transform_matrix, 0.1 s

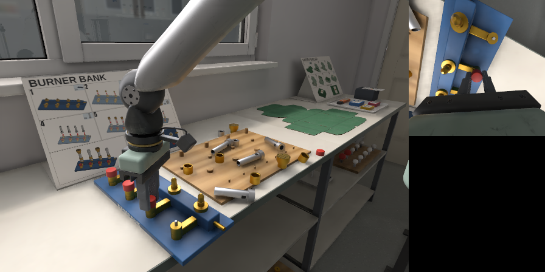R 599 -280 53, 2 -1 -100, 64 77 0, 25. Base. Camera 655 156 358, -35 -86 -36, -93 37 1
matrix: -0.766 0.643 0.017 0.599 0.643 0.766 -0.012 -0.280 -0.021 0.002 -1.000 0.053; gripper: 0.025
base: 0.000 0.000 0.000

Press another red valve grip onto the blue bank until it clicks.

gripper: 0.038
